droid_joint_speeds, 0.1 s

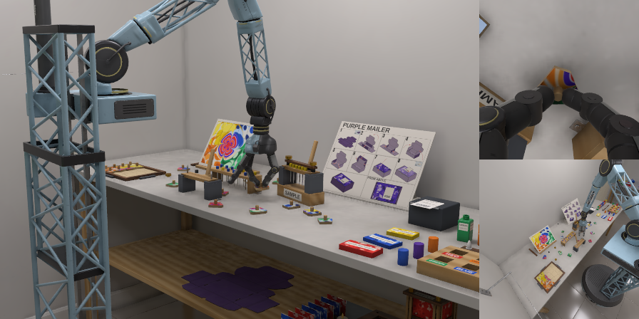R joints 22 52 9 117 -32 13 -110, 597 -139 77, 0 0 -100, -57 82 0, 7, tips 0 -18 175, 30 107 171, 0 13 178, -30 111 168. Torso joints 681. Camera -823 -1824 583, 61 77 -19, 79 -62 0

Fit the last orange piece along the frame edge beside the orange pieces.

[0.03, -0.47, 0.19, 0.23, 0.17, 0.25, 0.17, 1.00, 0.000, 0.000, 0.000, 0.000, 0.000, 0.000, 0.000, 0.000, 0.000, 0.000, 0.000, 0.000, -0.002]
